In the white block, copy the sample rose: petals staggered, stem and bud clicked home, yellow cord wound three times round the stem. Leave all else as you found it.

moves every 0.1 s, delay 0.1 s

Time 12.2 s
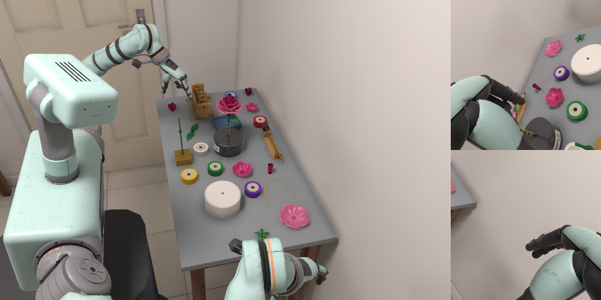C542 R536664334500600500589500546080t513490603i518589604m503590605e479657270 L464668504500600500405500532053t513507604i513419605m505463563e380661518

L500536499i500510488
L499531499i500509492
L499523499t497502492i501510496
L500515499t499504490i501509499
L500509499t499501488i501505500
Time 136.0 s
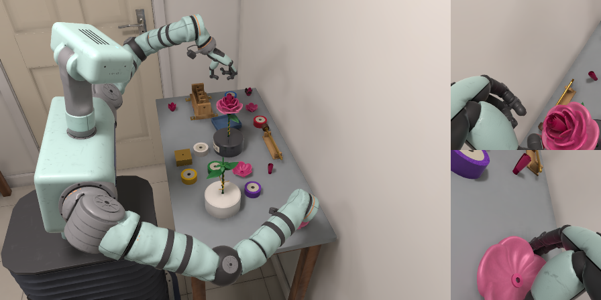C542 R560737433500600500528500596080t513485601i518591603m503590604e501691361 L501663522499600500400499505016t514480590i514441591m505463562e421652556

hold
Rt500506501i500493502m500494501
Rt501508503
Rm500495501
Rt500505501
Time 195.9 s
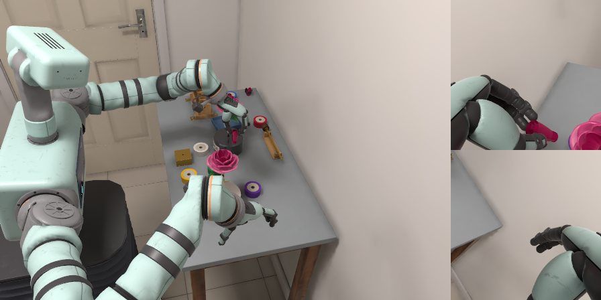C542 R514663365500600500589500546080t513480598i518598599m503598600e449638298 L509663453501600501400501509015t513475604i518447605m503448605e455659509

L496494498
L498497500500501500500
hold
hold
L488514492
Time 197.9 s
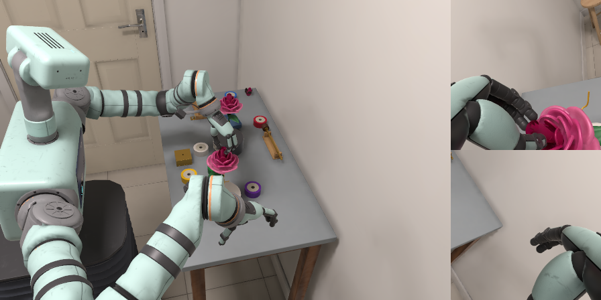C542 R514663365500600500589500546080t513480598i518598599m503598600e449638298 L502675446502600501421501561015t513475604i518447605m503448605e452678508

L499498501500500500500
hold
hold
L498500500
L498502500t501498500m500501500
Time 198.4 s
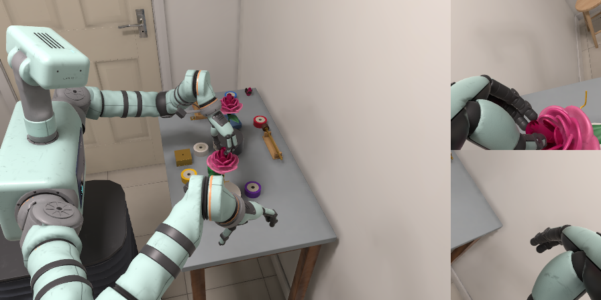C542 R514663365500600500589500546080t513480598i518598599m503598600e449638298 L502675446502600501421501562015t513475604i518447605m503448605e452678508

L499501501t500499500
Lt500501500i500499500m500499500
Lt500502500i500498500m500498500
Lt500502500i500497500m500497500
Lt500503500i500497500m500497500
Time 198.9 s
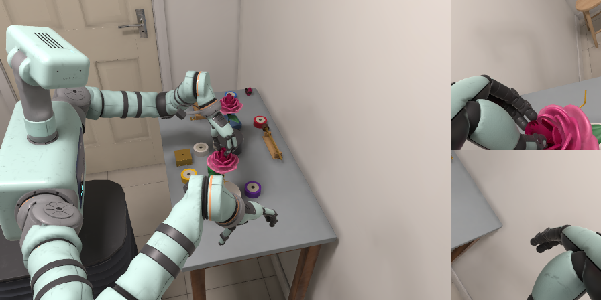C542 R514663365500600500589500546080t513480598i518598599m503598600e449638298 L502676446502600501421501562017t513476605i518446605m503447605e451679507

Lt500506500i500493500m500492500
hold
Lm500494500
hold
hold
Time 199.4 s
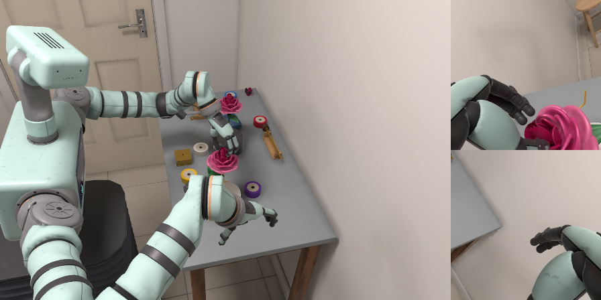C542 R514663365500600500589500546080t513480598i518598599m503598600e449638298 L502676446502600501421501562032t512483605i518438605m503438605e451679508

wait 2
L498493501e502499498
L497488502499500501500e503495499
L497486502
L497487502499500501500
L497492502
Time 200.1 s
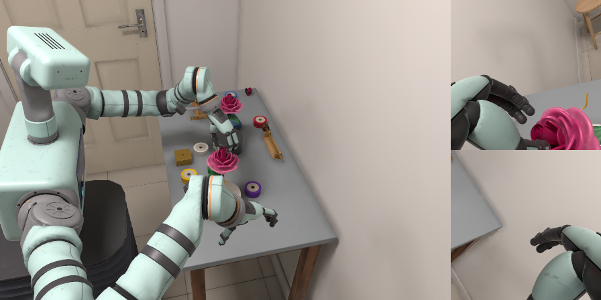C542 R514663365500600500589500546080t513480598i518598599m503598600e449638298 L501672447500600500421500562032t512483605i518438605m503438605e453675508

hold
hold
Lt500496500i500501500m500503500
Lt500494500i500504500m500505500
Lt500494500m500505500
Lt500495500i500504500m500505500
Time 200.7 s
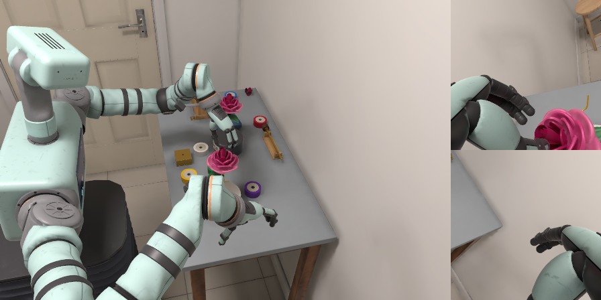C542 R514663365500600500589500546080t513480598i518598599m503598600e449638298 L501671447500600500421500562025t512479605i518441605m503442605e453675508

Lt500495500i500504500m500505500
Lt500496500m500505500
Lt500495500i500504500m500505500
Lt500495500i500504500m500505500
Lt500495500m500505500
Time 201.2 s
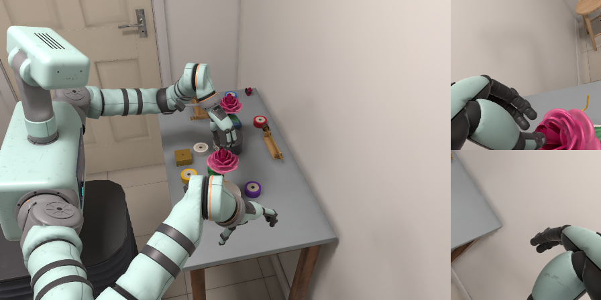C542 R514663365500600500589500546080t513480598i518598599m503598600e449638298 L501671447500600500421500562012t513472605i518446605m503449605e453675508

Lt500495500i500504500m500505500
Lt500495500i500504501m500505500
Lt500495500m500505500
Li500505500m500504500
Li500507500
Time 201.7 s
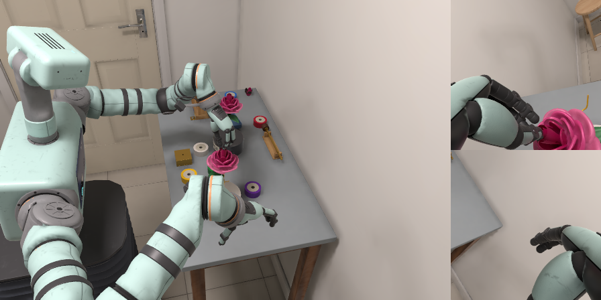C542 R514663365500600500589500546080t513480598i518598599m503598600e449638298 L501671447500600500421500562000t513465605i518451606m503456606e453675508

Lt500495498i499505498m500502499
Lt501485494i499510496m501506497
Lt502483493i499510495
Lt502487495i499508497m500504498
L499502500t500497499i499502499m500501500
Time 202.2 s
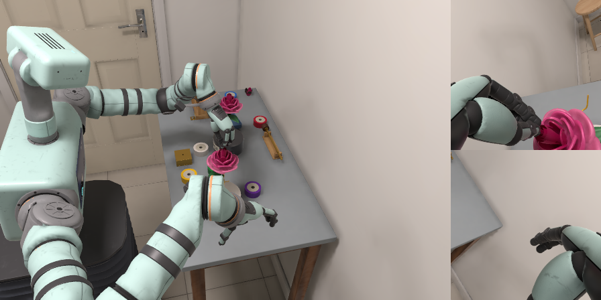C542 R514663365500600500589500546080t513480598i518598599m503598600e449638298 L501671447500600500421500562000t513461604i518456605m504459605e453675508

L499505500t500498499i499501500m499501500
L498506501t500498499
L498504501i500502499m500501499
L499505501t501491496i500506497m500502499
L499507501t503477488i499516492m501506496
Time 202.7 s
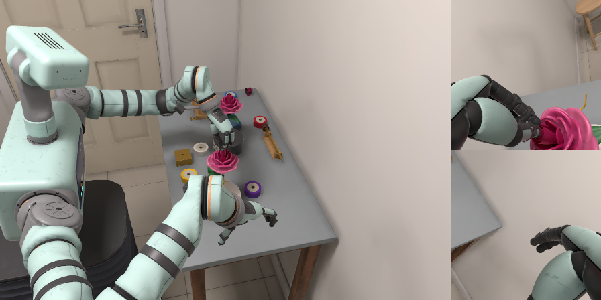C542 R514663365500600500589500546080t513480598i518598599m503598600e449638298 L501673447500600500421500562000t512462604i518455605m503460604e452677508

Lt506466478i498523487m501511494
Lt506466477i498524486m501511494
hold
hold
Lt507469479i498520488
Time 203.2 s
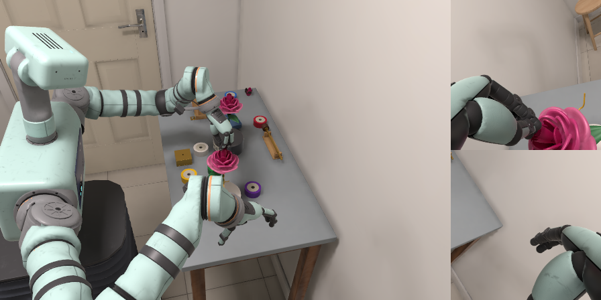C542 R514663365500600500589500546080t513480598i518598599m503598600e449638298 L501673447500600500421500562000t512458602i518460604m504460604e452677508

Li498519488
hold
L501506501
hold
L500507501
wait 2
L501499502t506471481i498518489m501510494
L500493502t505475485i498515492m500508496
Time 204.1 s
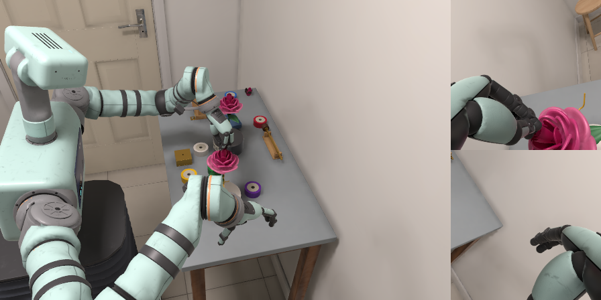C542 R514663365500600500589500546080t513480598i518598599m503598600e449638298 L501673447500600500421500562000t511458602i518460604m504460604e452677508

L499492501t504486492i499507496m500501498
Lt502508500i500492500m500489501
Lt500524502i500483501m499484501
Lt501525503i500482501m500482502
Li499486501m500486501
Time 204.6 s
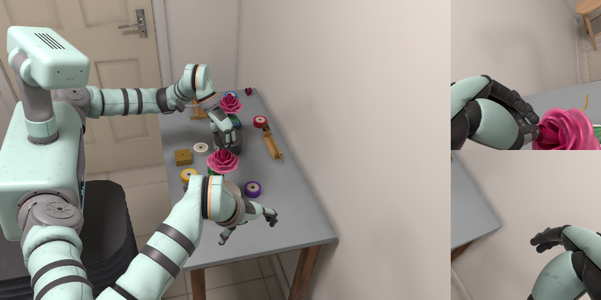C542 R514663365500600500589500546080t513480598i518598599m503598600e449638298 L501672447500600500421500562016t512474604i518445605m504445605e452675509

L500499501
hold
hold
hold
L498500500
L500508500e499512495
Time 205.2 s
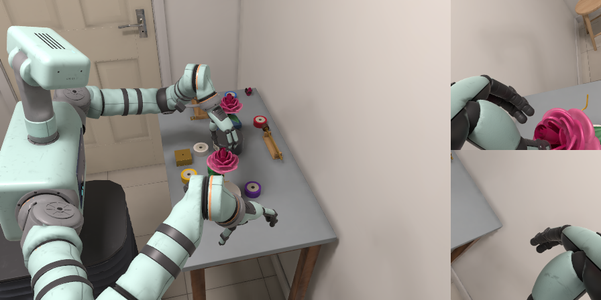C542 R514663365500600500589500546080t513480598i518598599m503598600e449638298 L501672447500600500421500562032t513483605i517438605m504438605e452675509

L501515500e497518494
L500511500
hold
hold
Lt500495500i500503500m500503500
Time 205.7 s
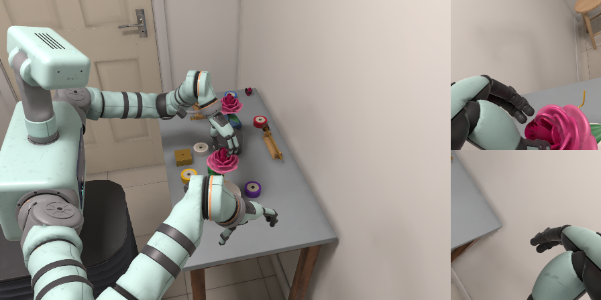C542 R514663365500600500589500546080t513480598i518598599m503598600e449638298 L502677447500600500421500562032t513483605i517438605m504438605e451680507

Lt500493500i500505500m500505500
Lt500493500
Lt500494500i500505500m500505500
Lt500495500i500505500m500505500
Lt500499500i500505500m500505500
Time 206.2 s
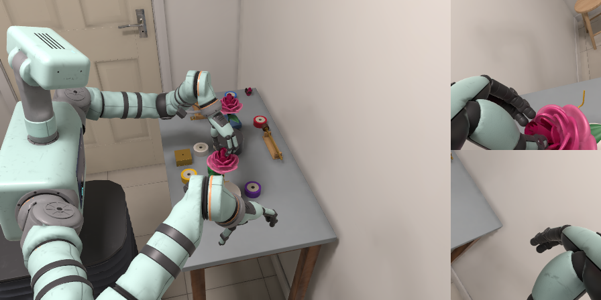C542 R514663365500600500589500546080t513480598i518598599m503598600e449638298 L501676447500600500421500562019t513476605i517444605m504444605e451680507

Li500505500m500505500
Li500505500m499500500
Lt500497499i500501500m500501500
Lt500493498i500501499m500501499
hold
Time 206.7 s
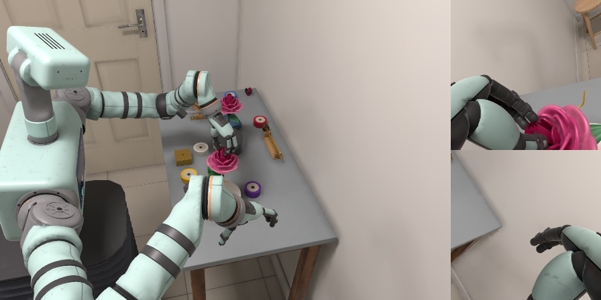C542 R514663365500600500589500546080t513480598i518598599m503598600e449638298 L501676447500600500421500562015t513475605i517448605m504447605e451680507

Li500503499m500502499
Lt500495499
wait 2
L499495500
L499493501
L498494501
hold
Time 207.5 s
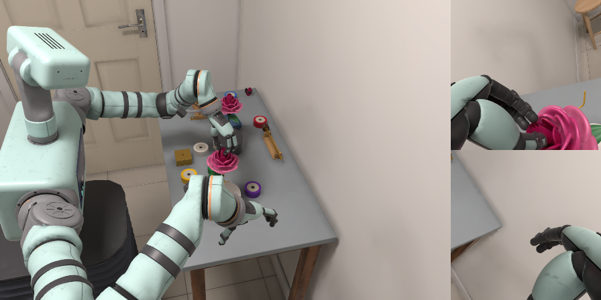C542 R514663365500600500589500546080t513480598i518598599m503598600e449638298 L502675447500600500421500562012t513473604i517449605m504448605e452678507

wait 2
Lt500499500
Lt500501500i500499500
Lm500499500
Lt500502500i500498500m500498500
Lt500502500i500497500m500497500
Lt500503500i500496500m500496500
Lt500509500i500491500m500492500
hold
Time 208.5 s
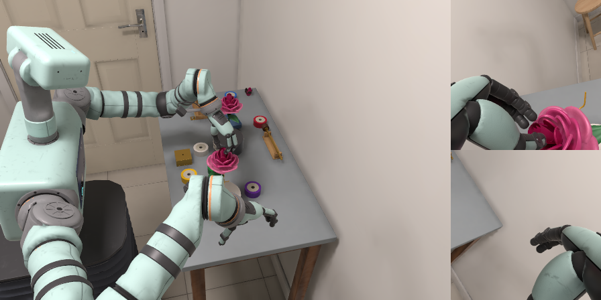C542 R514663365500600500589500546080t513480598i518598599m503598600e449638298 L501675447500600500421500562020t513476604i517444605m504444605e452678507

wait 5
Lm500499500
hold
hold
L499485501
L498471503
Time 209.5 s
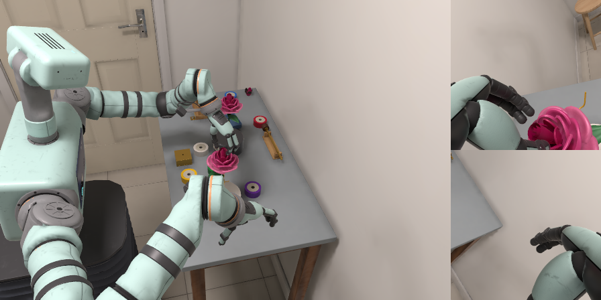C542 R514663365500600500589500546080t513480598i518598599m503598600e449638298 L501674447500600500421500562031t513483604i517439605m503438605e452676508

L494466513500497500500
L490467526500493500500e495476518
L487479538500490500500e486487527
L484493547500488500500e478497535
L483500551500487500500e473501537
